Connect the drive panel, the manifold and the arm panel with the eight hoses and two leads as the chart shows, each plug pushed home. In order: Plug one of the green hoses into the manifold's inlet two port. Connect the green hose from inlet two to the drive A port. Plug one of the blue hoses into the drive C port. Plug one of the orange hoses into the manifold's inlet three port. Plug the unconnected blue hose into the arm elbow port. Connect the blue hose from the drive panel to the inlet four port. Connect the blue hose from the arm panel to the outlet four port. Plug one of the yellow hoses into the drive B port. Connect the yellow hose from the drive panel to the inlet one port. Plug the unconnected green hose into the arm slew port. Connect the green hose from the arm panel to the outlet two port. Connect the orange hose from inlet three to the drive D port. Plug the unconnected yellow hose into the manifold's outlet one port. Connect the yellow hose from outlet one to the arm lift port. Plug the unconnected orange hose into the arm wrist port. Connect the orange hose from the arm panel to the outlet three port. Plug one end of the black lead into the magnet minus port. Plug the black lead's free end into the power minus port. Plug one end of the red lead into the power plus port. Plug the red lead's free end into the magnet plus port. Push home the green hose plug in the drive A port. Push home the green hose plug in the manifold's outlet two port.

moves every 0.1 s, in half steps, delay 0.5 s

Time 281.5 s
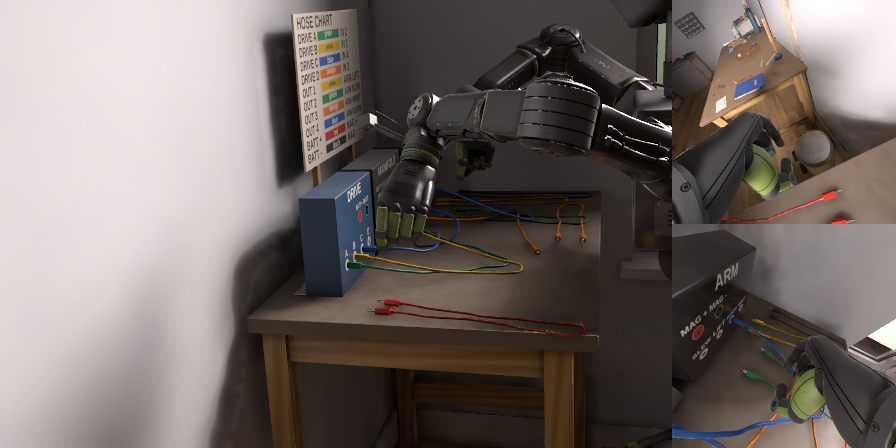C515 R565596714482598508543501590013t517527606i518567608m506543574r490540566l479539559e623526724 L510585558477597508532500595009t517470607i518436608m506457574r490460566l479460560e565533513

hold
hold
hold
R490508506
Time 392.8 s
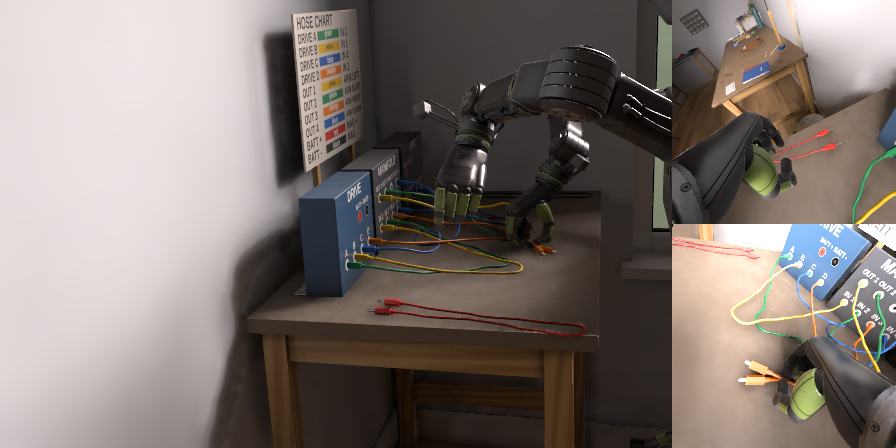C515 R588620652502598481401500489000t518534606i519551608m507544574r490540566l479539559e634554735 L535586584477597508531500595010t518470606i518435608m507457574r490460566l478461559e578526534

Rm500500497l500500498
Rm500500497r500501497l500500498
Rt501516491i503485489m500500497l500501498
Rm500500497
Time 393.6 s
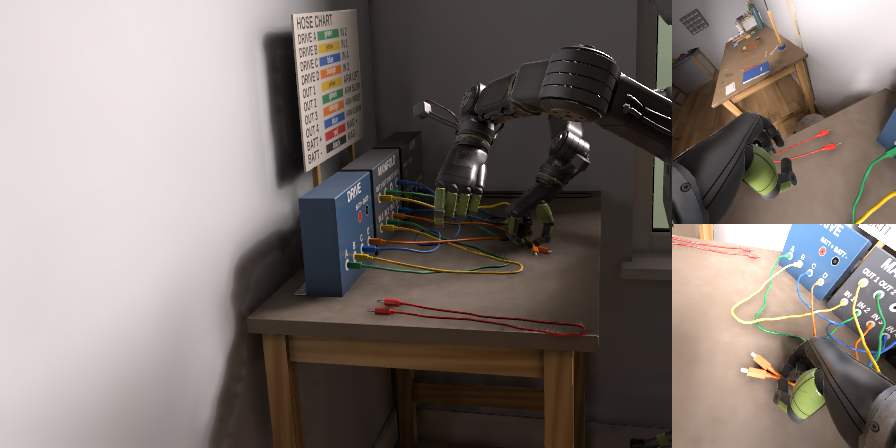C515 R588620652502598481401500489000t518536606i519550608m507544566r490540559l479539553e634554735 L535586584477597508531500595010t518470606i518435608m507457574r490460566l478461559e578526534

R499476506500506500500
R496470507500506500500r500502499
R496468507500508500500
R499474506
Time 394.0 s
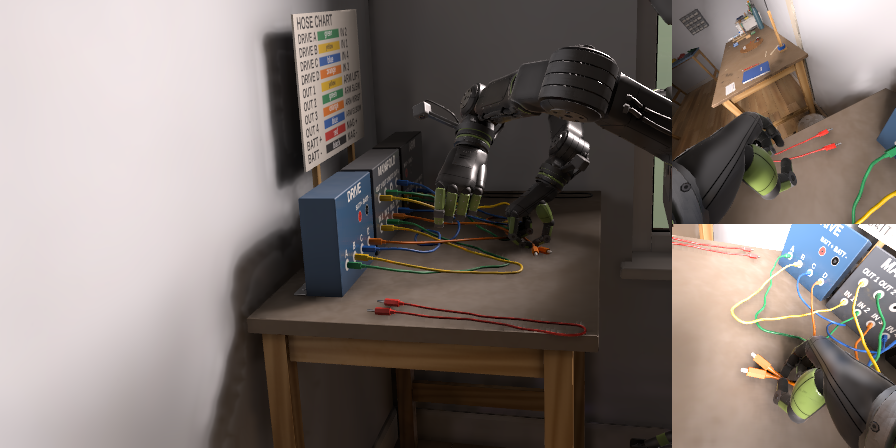C515 R588620652502598481401500489000t518536606i520550608m507545563r490541557l479540552e634554735 L535586584477597508531500595010t518470606i518435608m507457574r490460566l478461559e578526534

R501480503500504500500
hold
R500496500
hold
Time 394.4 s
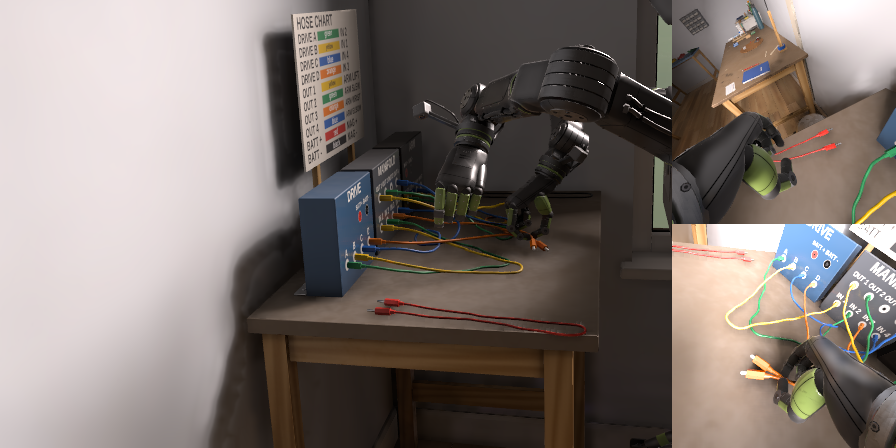C515 R588615653501598481400500493000t518536606i520550608m507545563r490542556l478541551e635551736 L535586584477597508531500595010t518470606i518435608m507457574r490460566l478461559e578526534

hold
R503504499500498500500
R505512496500496500500
R506522494500494500500
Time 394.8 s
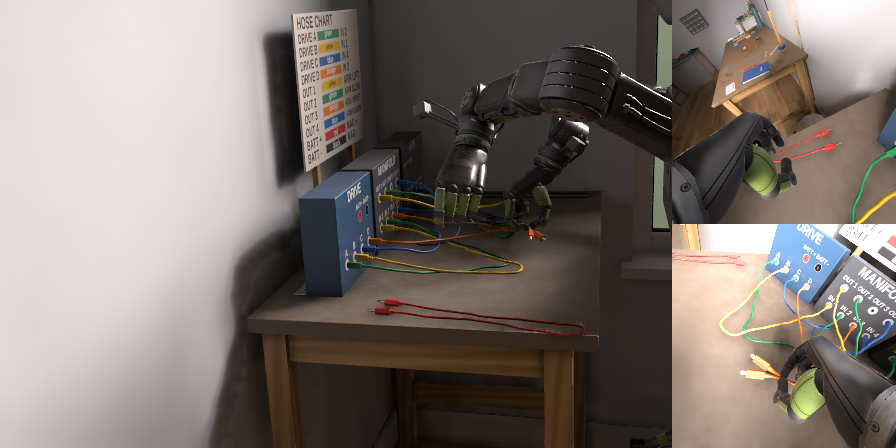C515 R587611654501598481400500497000t518536606i520550608m507545563r490543556l478541551e636549736 L535586584477597508531500595010t518470606i518435608m507457574r490460566l478461559e578526534

R507528492500490500500
R507528492500492500500
R506522494500496500500
R504514498
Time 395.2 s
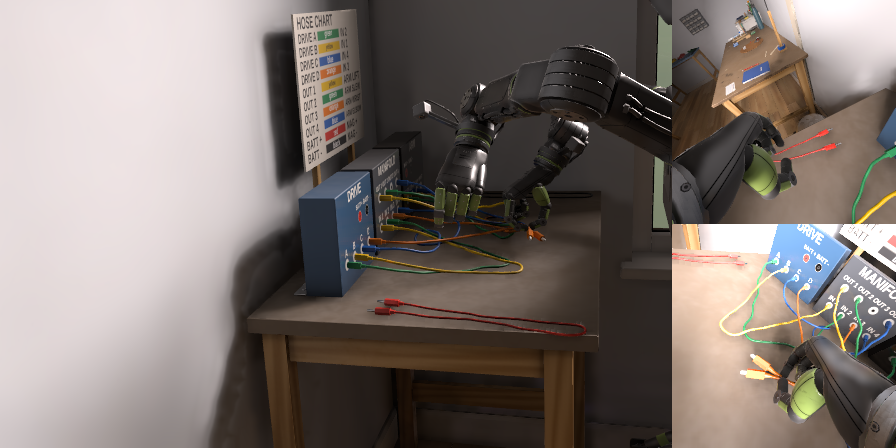C515 R587612654501598481400500496000t518536606i520550608m507545563r490543556l478541551e636549736 L535586584477597508531500595010t518470606i518435608m507457574r490460566l478461559e578526534

R503508499
hold
R501500498
hold
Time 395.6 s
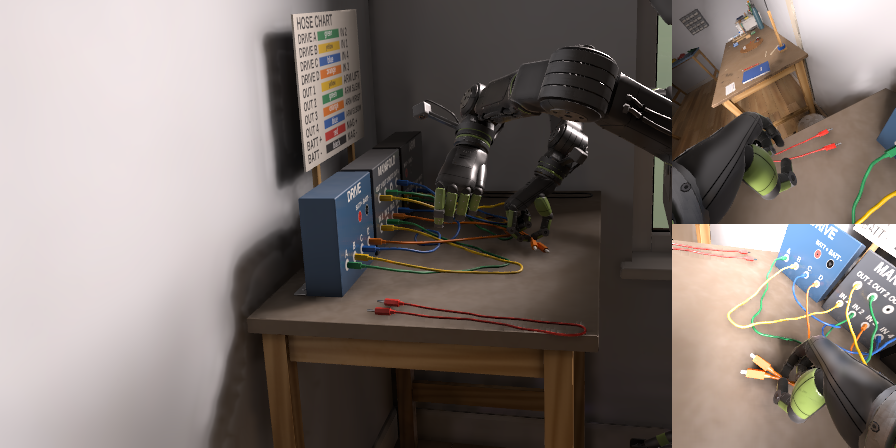C515 R588618652503598481400501490000t518536606i520550608m507545563r490543556l478541551e635553736 L535586584477597508531500595010t518470606i518435608m507457574r490460566l478461559e578526534

hold
hold
R503498499502500501500i503486489
R503498499503500502500t501510495i502493494m500499503r499499502l500499501
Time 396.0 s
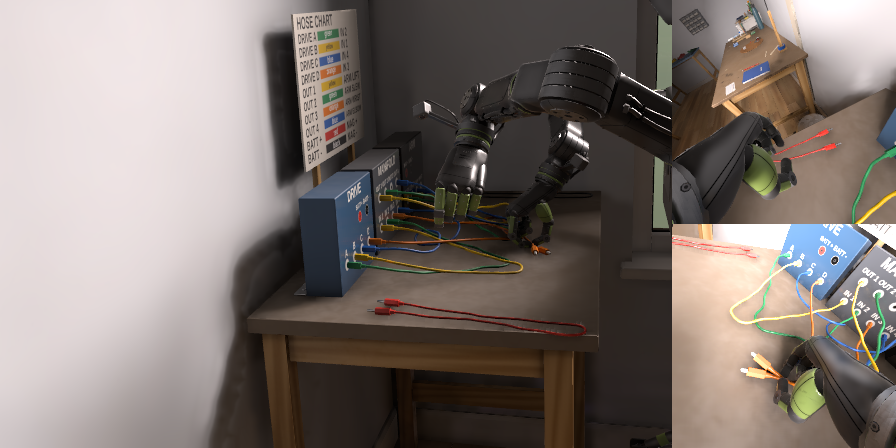C515 R588620652503598481401501490000t518536606i520550608m507545563r490543556l478541551e634555735 L535586584477597508531500595010t518470606i518435608m507457574r490460566l478461559e578526534

R503498499502500501500t500501498i500505498m500498507r500498506l501498505
R502498501498500499500t500497500i499511500m499500507r500497509l501498508
R502496501t499495501i498511501m500500505
Ri499509501m500500502r500499505e499492497
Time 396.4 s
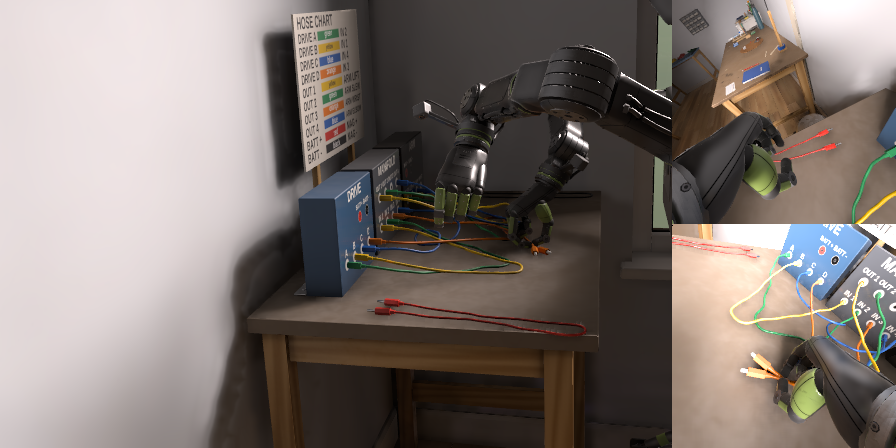C515 R588620652503598481401501490000t518536606i520550608m507545563r490543556l478541551e634555735 L535586584477597508531500595010t518470606i518435608m507457574r490460566l478461559e578526534

R500494500i499503500m500500502l500500502
R500494500m500500502
R503494499i500498500m500500503
R503496499
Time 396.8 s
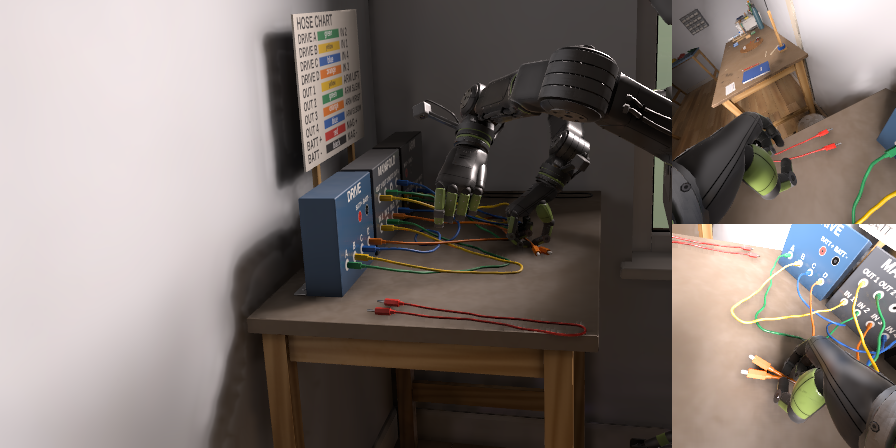C515 R588620652502598481401500490000t518536605i519556607m507543569r490541561l479539555e634555735 L535586584477597508531500595010t518470606i518435608m507457574r490460566l478461559e578526534

Rt500501500i500499500
Rt500501500
Rt500505500i500495500
Ri501495500
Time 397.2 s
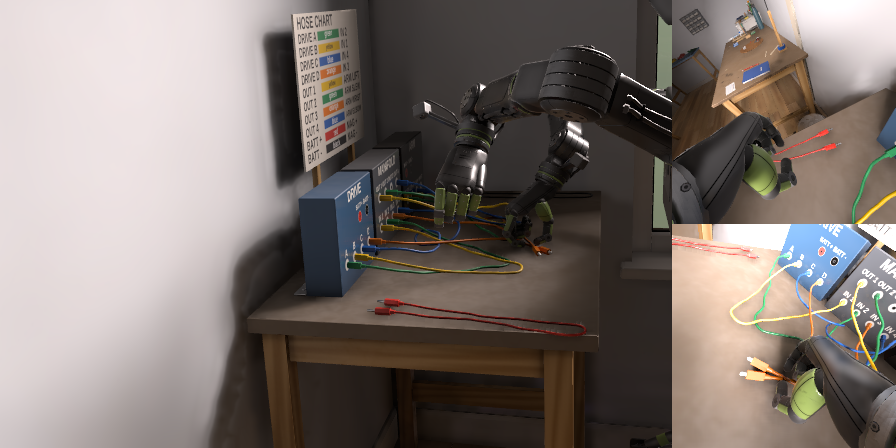C515 R588619652503598481401501490007t517532607i518563608m506543572r490540566l479539560e634553735 L535586584477597508531500595010t518470606i518435608m507457574r490460566l478461559e578526534

Ri501495500
Ri501495500
Rt500501500i500495500
Rt500501500i500495500
Rt500497500i500495499
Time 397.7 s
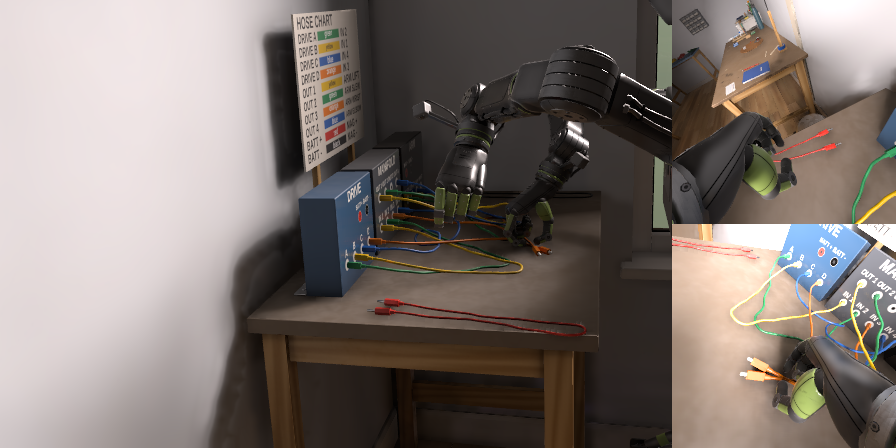C515 R588619652503598481401501490004t517533607i518561608m507543574r490540566l479539560e634553735 L535586584477597508531500595010t518470606i518435608m507457574r490460566l478461559e578526534

Ri501495498
Ri501495498
Rt501507497i501495497m500500499r500500499l500500499
Rt502514494i502491494m500500497r500500497l500500497
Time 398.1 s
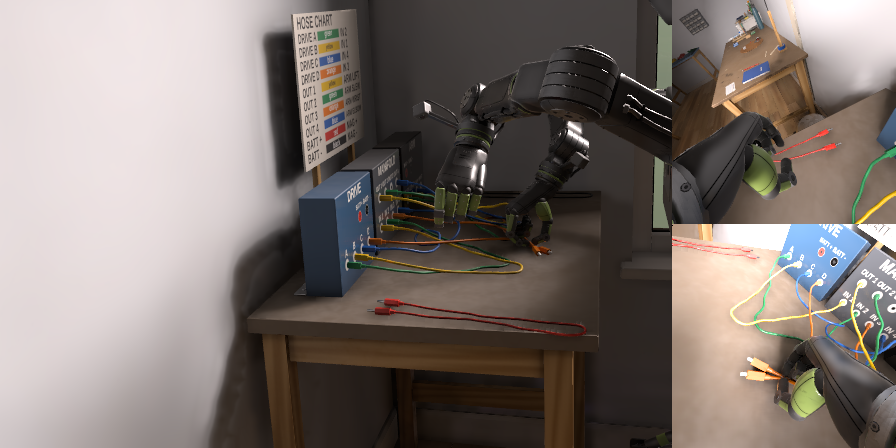C515 R588619652503598481401501490000t517537607i519555608m507543574r490540566l479539560e634553735 L535586584477597508531500595010t518470606i518435608m507457574r490460566l478461559e578526534

Rt502519490i503487490l501500497
Rm500500497r500500497
Rt502518490m500500497r500500497l501501497
R502496501m500500497
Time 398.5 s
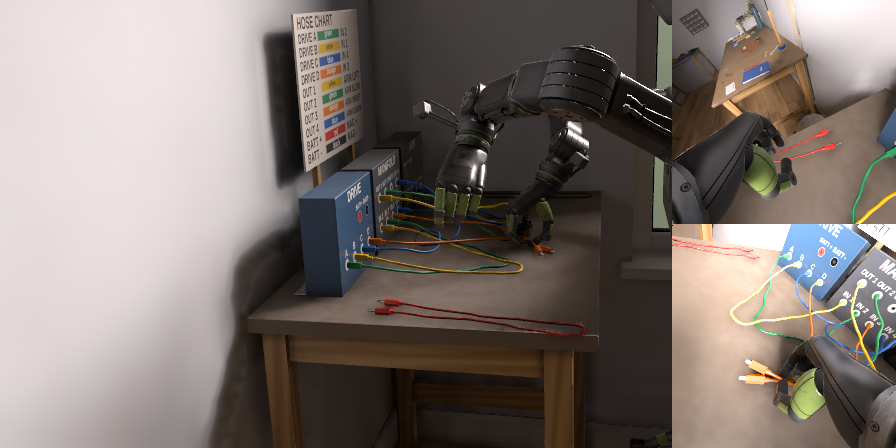C515 R588619652503598481401501490000t517534607i519550608m507543574r490540566l479539560e634553735 L535586584477597508531500595010t518470606i518435608m507457574r490460566l478461559e578526534

R501492503i503486490m500500497r500500497
R501484503499502502500i503486489m500500497r500500497l500500498
R499472506500506500500m500500497l500500498
R496466507500510500500t502518489m500500497r500501497l500500498
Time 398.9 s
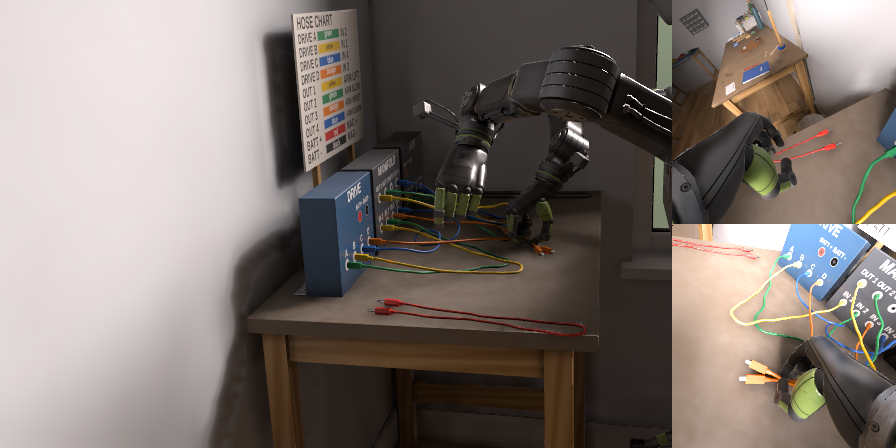C515 R588619652503598481401501490000t517536607i519550608m507543571r490540563l479539557e634553735 L535586584477597508531500595010t518470606i518435608m507457574r490460566l478461559e578526534

R496470507500508500500m500500497l500501498
R499478506500506500500i503485489m500501498
R500486504r499501499
Rm500501499l500501499
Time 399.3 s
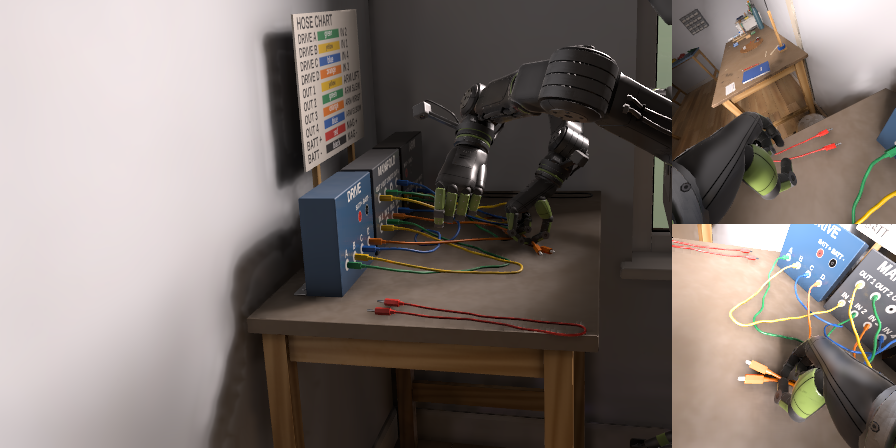C515 R588618652502598481400500490000t517536607i519550608m507544567r490540560l479540554e635552735 L535586584477597508531500595010t518470606i518435608m507457574r490460566l478461559e578526534

Rr500502499
hold
hold
R497494505500510500500
